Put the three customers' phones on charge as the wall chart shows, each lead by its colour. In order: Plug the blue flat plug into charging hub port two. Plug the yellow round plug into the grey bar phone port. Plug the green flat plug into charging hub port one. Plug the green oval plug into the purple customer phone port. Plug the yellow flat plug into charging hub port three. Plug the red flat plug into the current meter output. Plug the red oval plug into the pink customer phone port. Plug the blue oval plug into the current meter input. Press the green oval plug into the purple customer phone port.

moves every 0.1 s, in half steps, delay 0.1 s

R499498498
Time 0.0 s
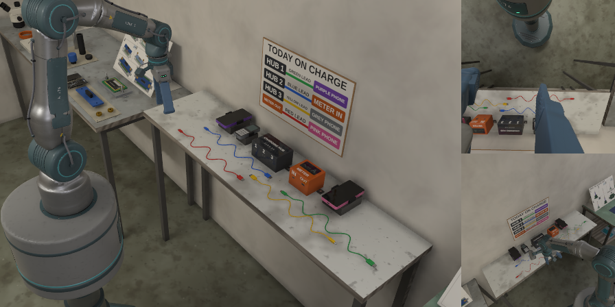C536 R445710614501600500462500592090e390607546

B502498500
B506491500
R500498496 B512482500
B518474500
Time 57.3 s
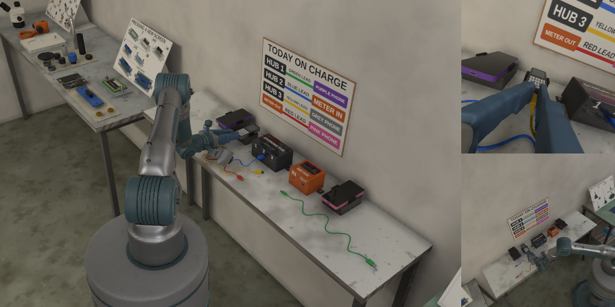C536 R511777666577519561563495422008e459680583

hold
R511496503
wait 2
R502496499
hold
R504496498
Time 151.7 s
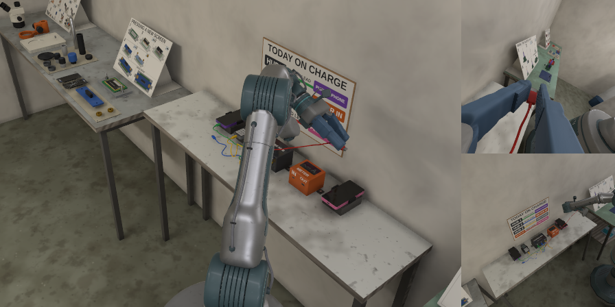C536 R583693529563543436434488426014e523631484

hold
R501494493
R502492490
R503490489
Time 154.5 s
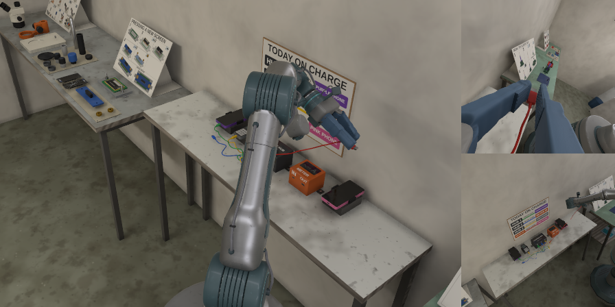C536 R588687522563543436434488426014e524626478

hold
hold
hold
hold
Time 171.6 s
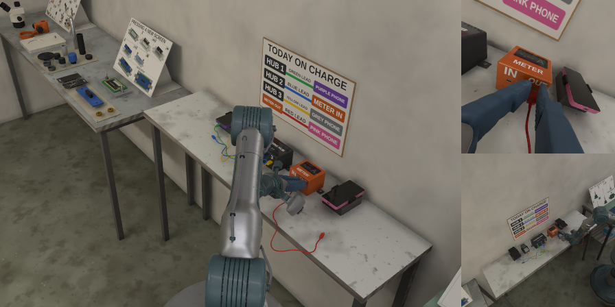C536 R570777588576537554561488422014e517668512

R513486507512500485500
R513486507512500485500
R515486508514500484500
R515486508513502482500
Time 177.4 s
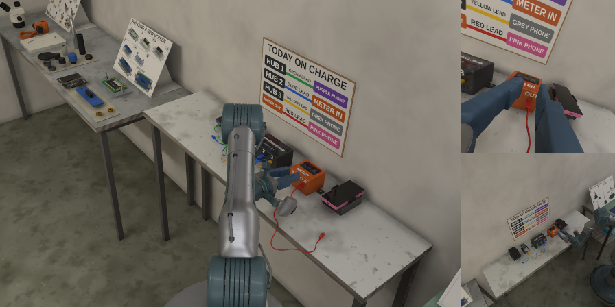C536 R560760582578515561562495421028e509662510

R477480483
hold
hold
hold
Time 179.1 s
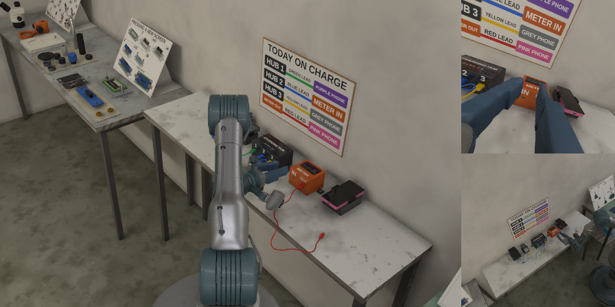C536 R550758589578515560561495421028e498660520

B485551500
B484556500
B483560500
B482564500
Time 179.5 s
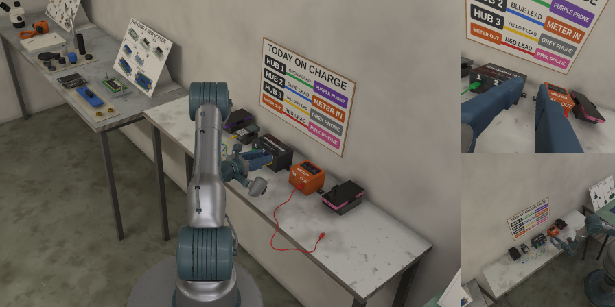C536 R535758607578515560561495421028e482659539

B481566500
B480568500
R498496496 B480569500
B480568500
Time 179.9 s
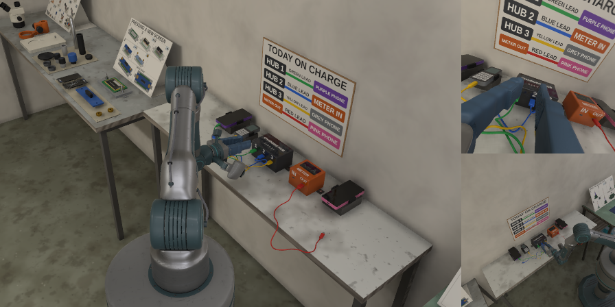C536 R516758631578515560561495421028e464659563

B481567500
B482565500
B482561500
B483557500
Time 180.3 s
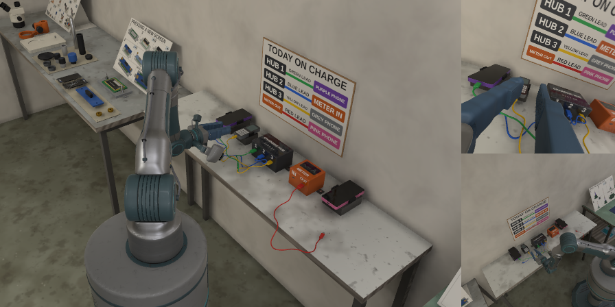C536 R498758654579515560561495421028e446659586

B485552499
B487546499
B489540500
B490533500
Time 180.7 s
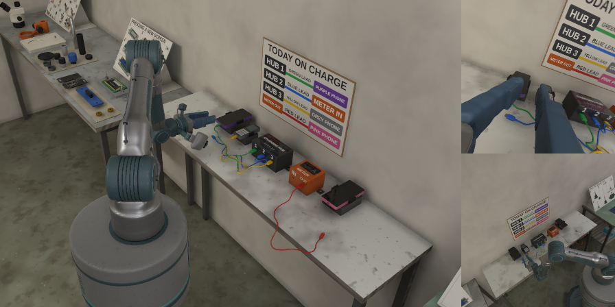C536 R484758672579515560561495421028e433659602

B492525500
B495517500
B498509500
hold
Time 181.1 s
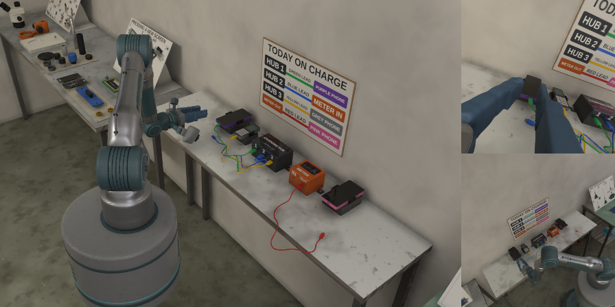C536 R478758680579515560561495421028e427659609

hold
hold
hold
R501496493500504500512
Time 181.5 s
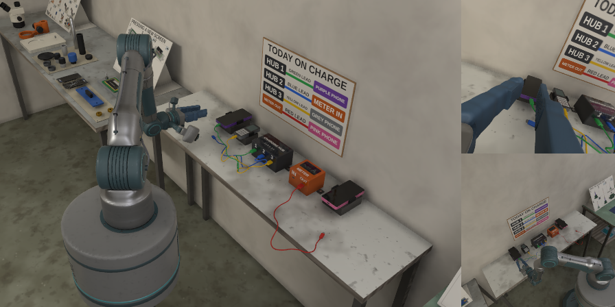C536 R478758680579515560561495421028e427659609

R505494484501512502500
R508492473502520504500
R510492463503528505500
R512490455504534507500
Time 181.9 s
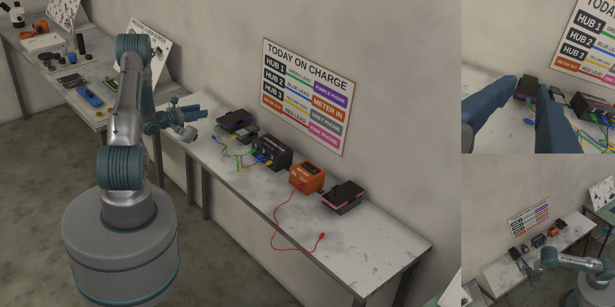C536 R480758676584516551552497415040e425659608

R515490451504536507500
R515490451503536505500
R513490452503538505500
R513490452504538507500
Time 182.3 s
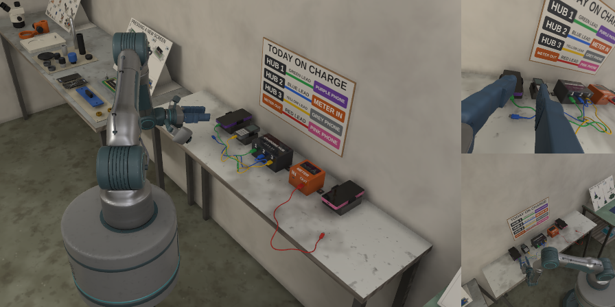C536 R483756666594520528529501404040e424658608

R514492454505536506500
R516494453505536504500
R514496454503538505500
R514494454503538505500
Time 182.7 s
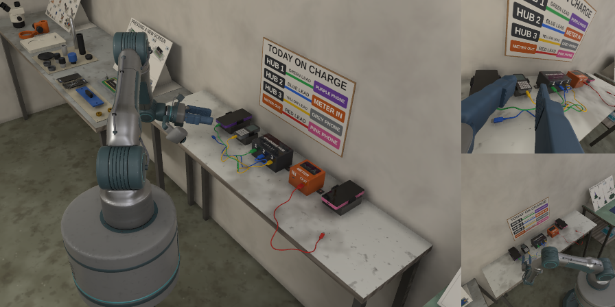C536 R487755657597524502501504400040e426658608

R515494456505536504500
R515496456505536504500
R512496455505538504500
R512496455505538504500
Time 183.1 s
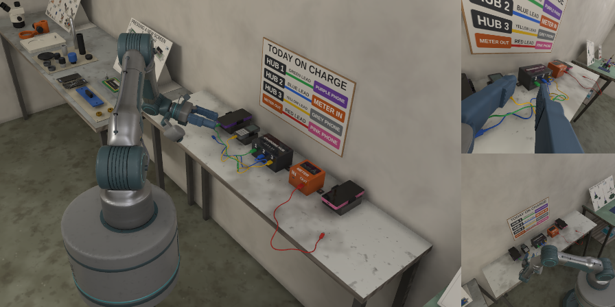C536 R491755648593528477474507404040e430659609

R513496457505536504500
R513496457505536504500
R513498457505536504500
R513498457505536504500
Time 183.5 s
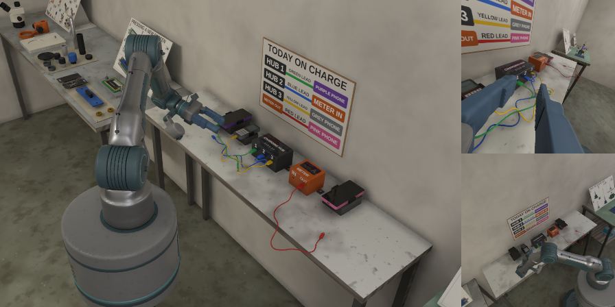C536 R494755639582533453448508415040e437660609

R514496459505536502500
R513496459505538502500
R513498459505538504500
R513498459505536504500
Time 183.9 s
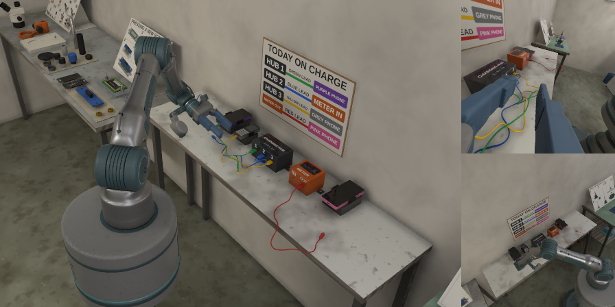C536 R498755631566537434427510433040e445662609

R513498459505536502500
R513498459505536502500
R513498459504538503500
R513498459504538503500
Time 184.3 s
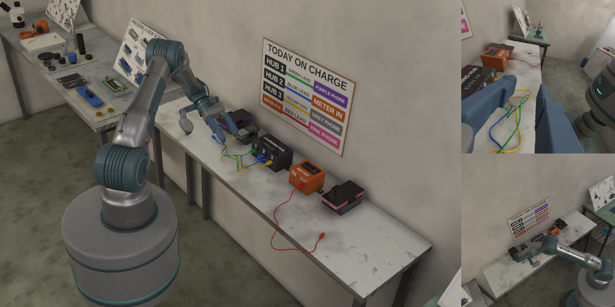C536 R501755622544541420411510455040e455664607

R512498462505536502500
R513498464505536502500
R513498464504536503500
R514500463504536503500
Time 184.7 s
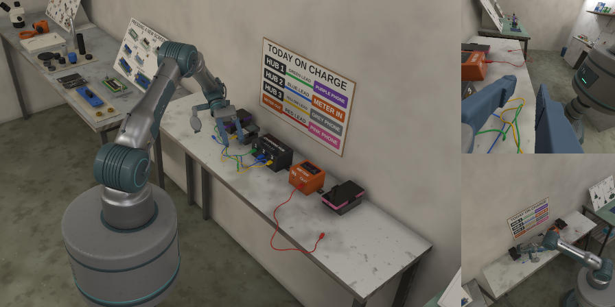C536 R505755614517545412401509485040e465665604

R513500464505538502500
R513500464505538502500
R514500466505536502500
R514500466503536501500
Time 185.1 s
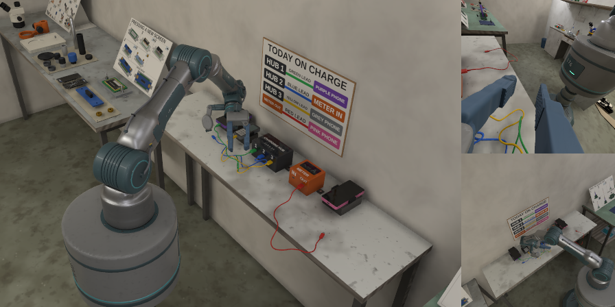C536 R508756608495548412401507510040e476666599

R514500466503536501500
R515500467505536502500
R515500467505536502500
R515500467504538503500
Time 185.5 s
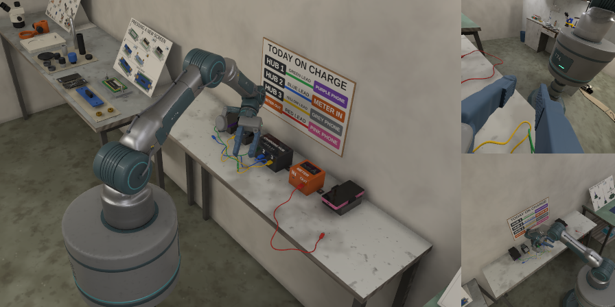C536 R512757601471550419407505537040e486667592

R515500469503538501500
R515500469504536500500
R515500469505536502500
R515500469505538502500
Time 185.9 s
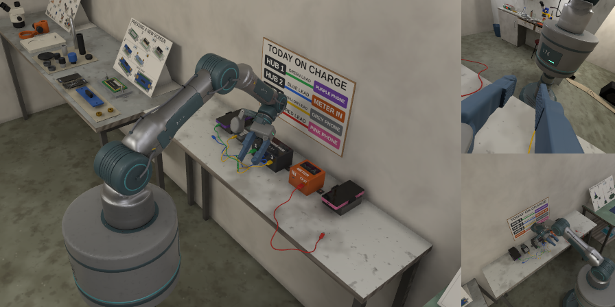C536 R515757595449552431421503561040e496667583

R518502470503538501500
R516502471503536501500
R516502471505536502500
R519502472505536502500
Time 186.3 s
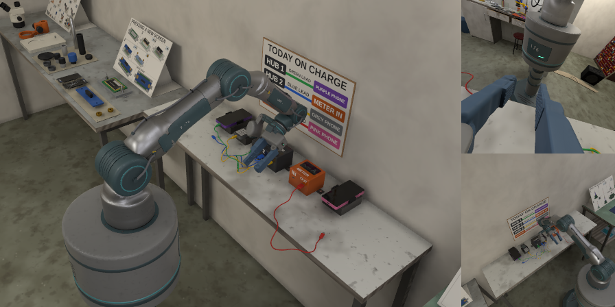C536 R520758589432553450441500581040e504667573

R521502471503536501500
R519502472503536501500
R519502472504538500500
R520502474504538500500
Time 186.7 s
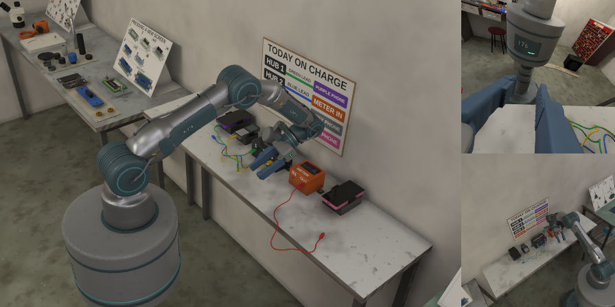C536 R524759583420553472465497594040e511667562

R522502473504536503500
R523504474504536503500
R523504474503536501500
R523502474503538501500
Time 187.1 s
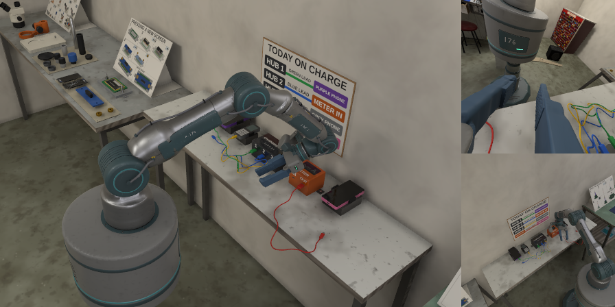C536 R530761578415552497493494600040e516667551

R523502474504538500500
R523504474504536500500
R524504476504536503500
R525504475504536503500
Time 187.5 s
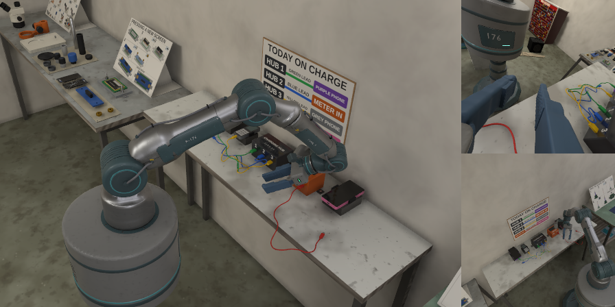C536 R535762573417551522520492598040e519667539

R525506475504538500500
R525504475504538500500
R525504475503536501500
R528504476504536503500
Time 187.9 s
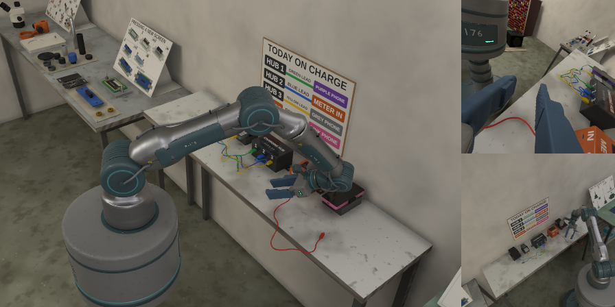C536 R541763567426549546547489588040e521666528

R529504478505536502500
R528506476504538500500
R528506476503538501500
R527504474503536501500
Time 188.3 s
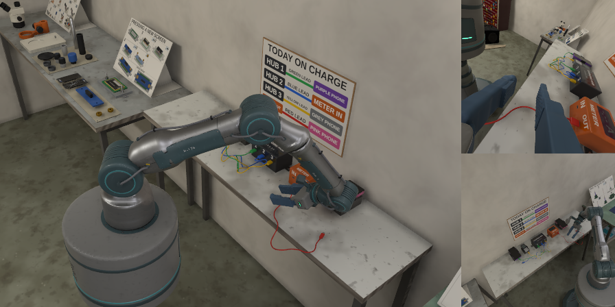C536 R548765562441546566569487571040e521666517

R530506475504536500500
R530506475505536502500
R530506475505538502500
R530506475505538502500
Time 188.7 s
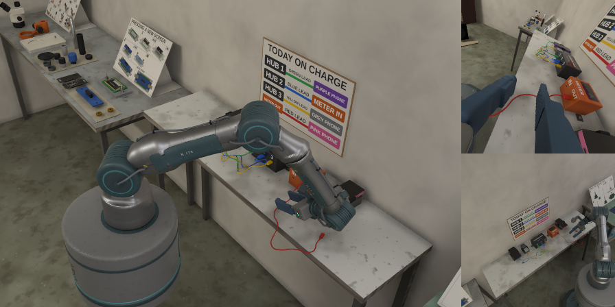C536 R555766557460543581586486549040e520666508

R530506475504536500500
R532506474503536501500
R532506474505538502500
R531506473505538502500
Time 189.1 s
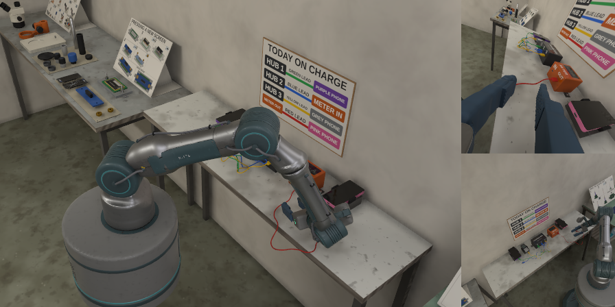C536 R563768551484539591596486523040e519665501

R532508474504536500500
R533508473504536500500
R530508475505534502500
R518504484503522501500
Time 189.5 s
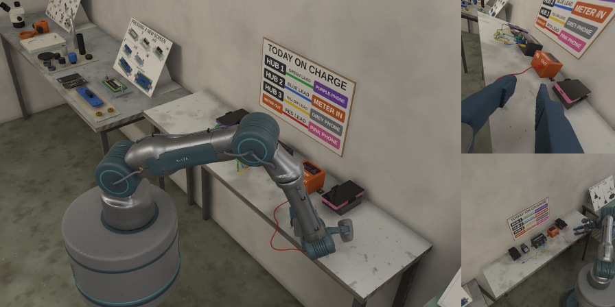C536 R571770546509535593599487496040e518666495

hold
hold
hold
hold
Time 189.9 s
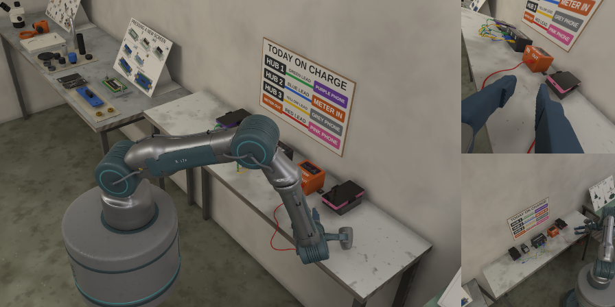C536 R572771544515535593599487489040e518666495

hold
R497498504
R499498507
hold
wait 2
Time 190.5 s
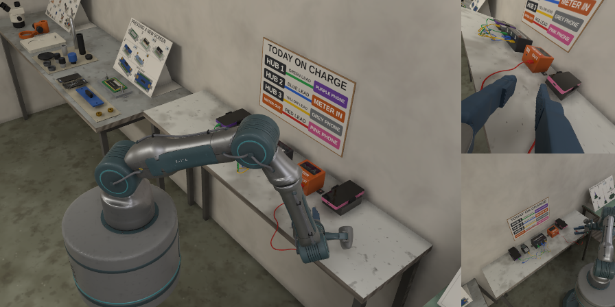C536 R573771545515535593599487489040e518666496

R513502491504516500500
R527508479506530499500
R532512472506536499500
R537512471507538501500
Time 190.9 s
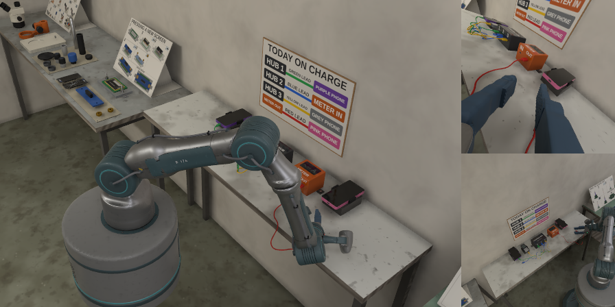C536 R577773542528532591596488475040e518667493

R534512475505536502500
R531510477504532500500
R520506483504524500500
R511504487503516501500
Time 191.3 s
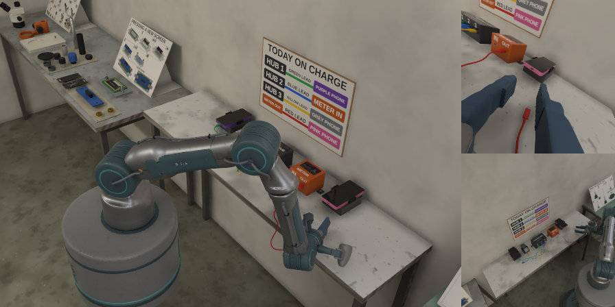C536 R584776537549528583587490452040e519669492

R503500494500508500500
hold
R498496501
hold
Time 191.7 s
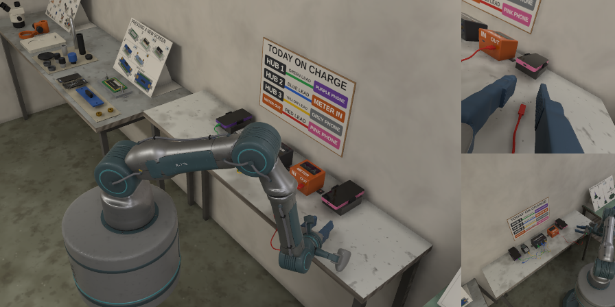C536 R586776536553527580584491447040e519669492

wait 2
R495502503
R494508505500500500484
R492518506
R491522505500500500479
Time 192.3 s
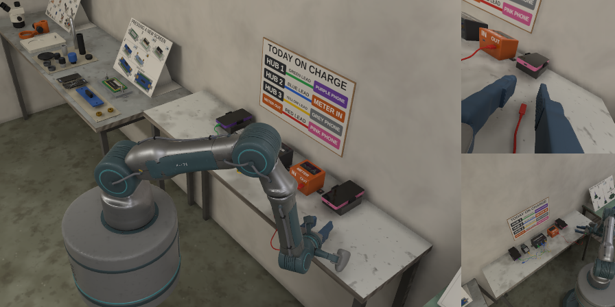C536 R585778536553528580584491447040e519671492

R491524505
R493520504
R496514502
R498506501
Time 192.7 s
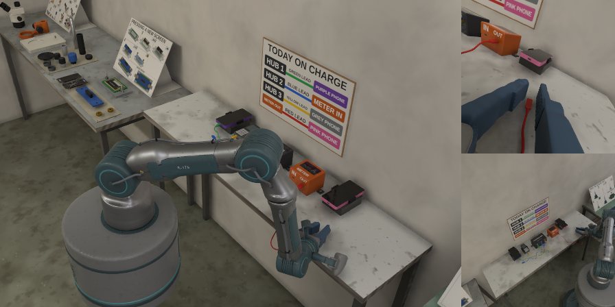C536 R584783537553527580585491447019e521675492

R498500501
hold
hold
R497498499499502498500
R495500498
